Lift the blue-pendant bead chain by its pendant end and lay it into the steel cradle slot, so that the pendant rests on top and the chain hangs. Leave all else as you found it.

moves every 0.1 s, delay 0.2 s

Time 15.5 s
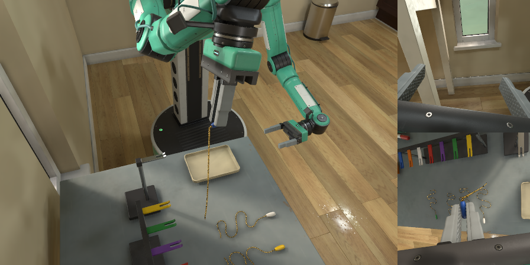C546 R509588343486591462463531587009e474593427 L574720457405509469472527592110e597697561

hold
hold
hold
hold
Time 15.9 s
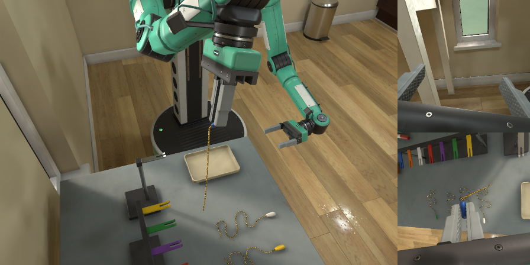C546 R509588343486591462463531587009e474593427 L574720457405509469472527592110e597697561

hold
hold
hold
hold
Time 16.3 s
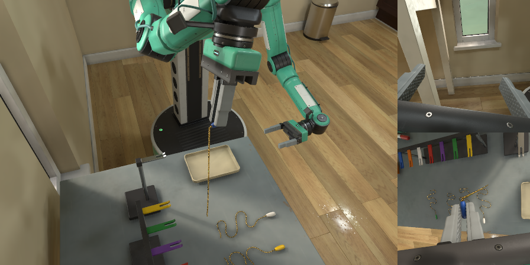C546 R509588343486591462463531587009e474593427 L574720457405509469472527592110e597697561

hold
hold
hold
hold
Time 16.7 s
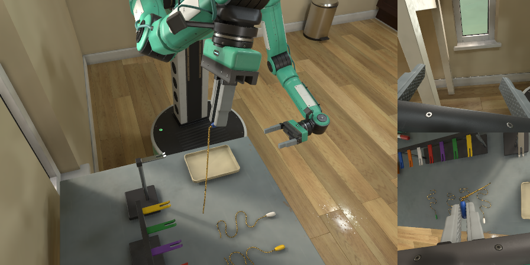C546 R509588343486591462463531587009e474593427 L574720457405509469472527592110e597697561

hold
hold
hold
hold
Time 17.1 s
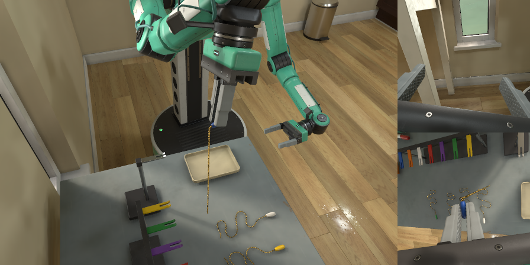C546 R509588343486591462463531587009e474593427 L574720457405509469472527592110e597697561

hold
hold
hold
hold
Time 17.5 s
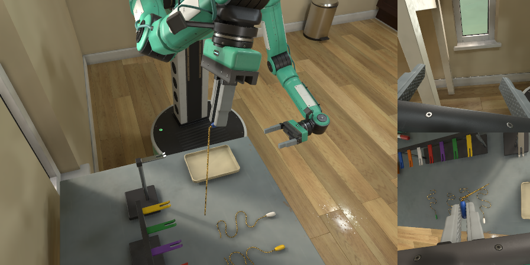C546 R509588343486591462463531587009e474593427 L574720457405509469472527592110e597697561

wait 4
R498499503
R496499504500501500500e497499499
R493498507501501501500e486494498
R490497510501501501500e476490496
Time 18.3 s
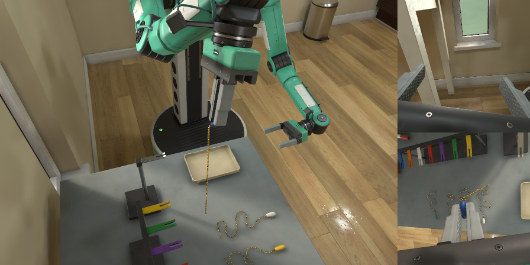C546 R508588344486591462463531587009e474593427 L574720457405509469472527592110e597697561

R486498514502501501500e466488497
R484499516503502501500e462484500
R482499518503502502500e462478501
R481500519503502502500e463480504
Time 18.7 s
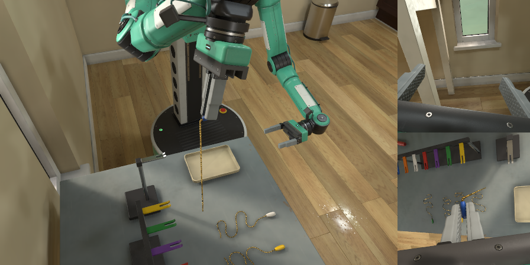C546 R504588348483591463464529589009e463591425 L574720457405509469472527592110e597697561

R480501519503502502500e468483504
R481503519504502502500e473486505
R484510517504502502500e477492504
R487517515503502502500e481499502
